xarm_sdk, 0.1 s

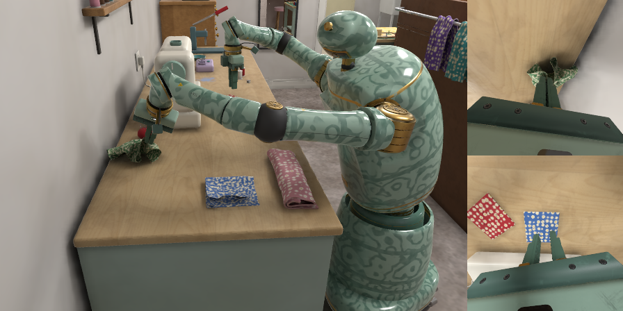R 526 -355 254, 0 1 -100, -27 96 1, 20. L 796 68 224, 31 -37 -88, 93 -7 36, 2. Base. Camera 622 1093 686, -6 -89 -46, -100 7 0
right.set_servo_cartesian([525.5, -354.6, 254.3, 179.7, 0.3, -164.0])
right.set_gripper_position(152)
left.set_servo_cartesian([795.7, 68.3, 224.0, 157.7, 18.9, 77.9])
left.set_gripper_position(13)
base.move(0.0, 0.0, 0.0)

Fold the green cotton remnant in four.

right.set_servo_cartesian([525.3, -354.6, 254.6, 179.7, 0.3, -164.0])
left.set_servo_cartesian([779.1, 71.6, 259.9, 158.1, 18.1, 78.3])
left.set_gripper_position(4)
